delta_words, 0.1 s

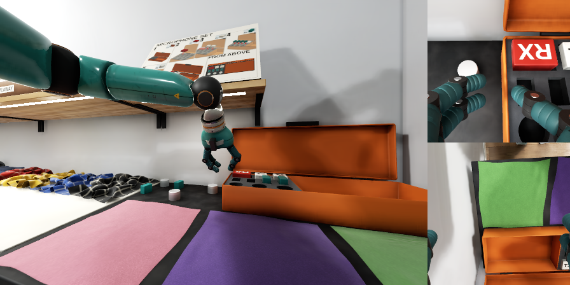R 386 -157 121, 0 100 0, -97 0 26, 126, tips 0 -75 146, 12 74 147, -12 74 147. L 31 76 455, 20 79 58, 95 0 -32, 26, tips 0 22 146, 12 -21 147, -12 -21 146. Base. Head 15 0. Camera 185, 0 0 100, 100 0 0

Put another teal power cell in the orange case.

R right 0 tipaway 0 L left 38 down 6 away 13 cw 1 open 1t500499500i500500500m500500500 B500500500 E500500
